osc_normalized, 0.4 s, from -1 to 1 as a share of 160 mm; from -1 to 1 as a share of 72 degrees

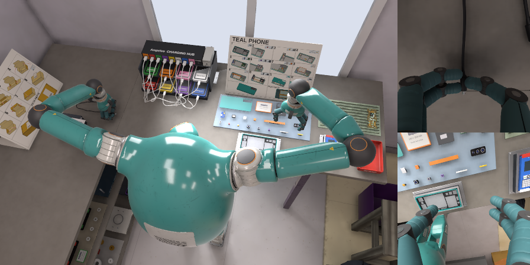R 329 -370 194, -1 0 -100, -19 -98 0, 85, tips 0 -51 146, 12 50 147, -12 50 147. L 343 495 22, -1 -2 -100, 100 -9 -1, 3, tips 0 10 128, 12 -10 130, -12 -10 130. Base. Camera -357 -240 1348, 44 18 -88, 21 -97 -9

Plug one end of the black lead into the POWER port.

[0.000, 0.000, 0.000, 0.000, 0.000, 0.000, -0.33, 0.000, 0.000, 0.000, 0.000, 0.000, 0.000, 0.000, 0.000, 0.000, -0.081, -0.369, 0.314, 0.001, -0.002, 0.007, 1.00, 0.000, 0.000, 0.000, 0.000, 0.000, 0.000, 0.000, 0.000, 0.000, 0.000, 0.000, 0.000]
